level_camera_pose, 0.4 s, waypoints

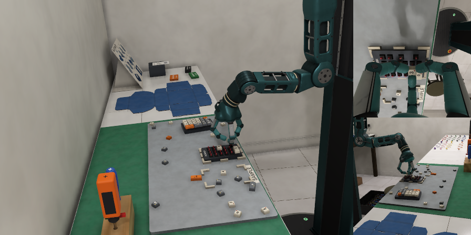R 139 607 1151, 0 100 0, 91 0 -43, 17, tips 0 -17 137, 15 9 137, -14 8 136. Base. Camera 663, -4 39 92, 100 9 0
R535652538500600500591500457017t500500500i500500500m500500500 B500500500

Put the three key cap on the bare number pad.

R535655538500600500590500456002t500504498i494494495m504497496
